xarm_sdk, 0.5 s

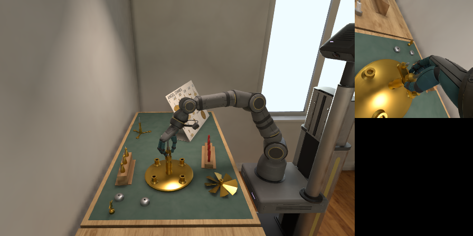R 576 111 927, -1 -1 -100, 86 51 -1, 23, tips 13 21 104, 20 58 105, 5 57 106. Base. Camera 533 860 1414, 0 -92 -40, -100 0 -1
arm.set_servo_cartesian([575.9, 111.0, 927.3, -179.3, 0.4, 120.4])
arm.set_gripper_position(244)
arm.move_thumb(12.8, 21.4, 104.4)
arm.move_index(20.4, 57.6, 105.1)
arm.move_middle(4.9, 56.7, 105.7)
base.move(0.0, 0.0, 0.0)

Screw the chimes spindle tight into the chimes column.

arm.set_servo_cartesian([577.6, 110.3, 928.1, -180.0, 0.2, 133.5])
arm.set_gripper_position(53)
arm.move_thumb(13.0, 26.9, 103.7)
arm.move_index(19.6, 53.7, 105.4)
arm.move_middle(5.1, 51.2, 104.6)
base.move(0.0, 0.1, 0.0)
